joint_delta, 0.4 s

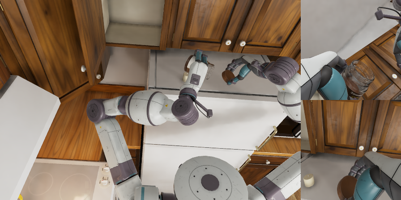R joints 147 54 -73 102 -84 89 -109, 568 -193 775, 22 44 -87, 97 -16 16, 64, tips 23 13 153, 31 97 155, 6 97 155. L joints 128 30 -47 126 31 -97 54, 507 5 858, 93 -11 -35, -33 16 -93, 67, tips 21 -15 153, 30 -101 155, 6 -104 155. Torso joints 528. Camera -206 219 1387, 68 -3 -73, 3 -100 7

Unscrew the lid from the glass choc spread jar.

R496406438382494588273485t503539493i498474495m501487497 L464564594448645542516485t503463492i499522497m501514498
